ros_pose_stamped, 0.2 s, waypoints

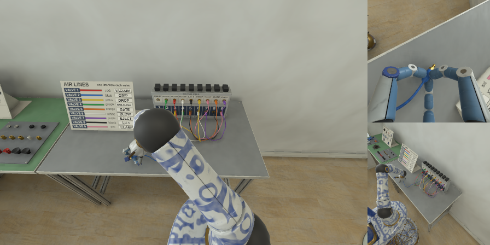R 410 418 885, -3 49 -87, 84 48 24, 9, tips 0 -14 131, 9 5 129, -12 7 131. Base. Head 0 48. Camera 19 151 1593, 67 0 -74, 0 -100 0
pose: {position: {x: 0.4102, y: 0.4175, z: 0.8848}, orientation: {x: -0.461, y: -0.850, z: -0.217, w: 0.134}}
gripper: {position: 0.0093}
thumb: {thumb_x: 0.0000, thumb_y: -0.0137, thumb_z: 0.1312}
index: {index_x: 0.0092, index_y: 0.0050, index_z: 0.1294}
middle: {middle_x: -0.0119, middle_y: 0.0072, middle_z: 0.1312}
base: {forward: 0.0000, left: 0.0000, turn_left: 0.000}
head: {pan: 0.000, tilt: 0.836}

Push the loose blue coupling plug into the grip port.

pose: {position: {x: 0.4277, y: 0.4028, z: 0.9255}, orientation: {x: -0.528, y: -0.808, z: -0.233, w: 0.119}}
gripper: {position: 0.0000}
thumb: {thumb_x: 0.0000, thumb_y: -0.0072, thumb_z: 0.1267}
index: {index_x: 0.0074, index_y: 0.0041, index_z: 0.1294}
middle: {middle_x: -0.0058, middle_y: 0.0002, middle_z: 0.1252}
base: {forward: 0.0001, left: 0.0000, turn_left: 0.000}
